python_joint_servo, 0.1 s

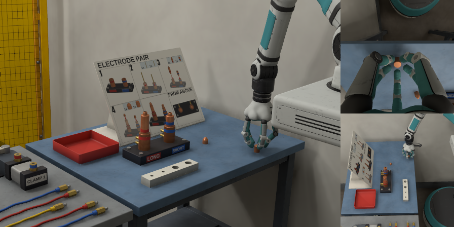R joints 27 50 111 0 19 -61, 473 -214 33, 0 0 -100, 84 54 0, 30, tips 0 -23 146, 22 -7 146, 14 19 146, -13 18 147, -22 -7 147. Torso joints 841. Camera -514 1296 714, 64 -70 -31, -73 -69 3
arm.servo_j([0.480, 0.875, 1.936, 0.006, 0.333, -1.057])
arm.gripper.move(0.030)
arm.move_thumb(0.000, -0.023, 0.146)
arm.move_index(0.022, -0.007, 0.146)
arm.move_middle(0.014, 0.019, 0.146)
arm.move_ring(-0.013, 0.018, 0.147)
arm.move_little(-0.022, -0.007, 0.147)
torso.move(0.841)

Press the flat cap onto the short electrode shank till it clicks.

arm.servo_j([0.481, 0.913, 1.919, 0.006, 0.309, -1.058])
arm.gripper.move(0.022)
arm.move_thumb(0.000, -0.022, 0.146)
arm.move_index(0.021, -0.007, 0.146)
arm.move_middle(0.013, 0.018, 0.146)
arm.move_ring(-0.013, 0.019, 0.147)
arm.move_little(-0.021, -0.007, 0.147)
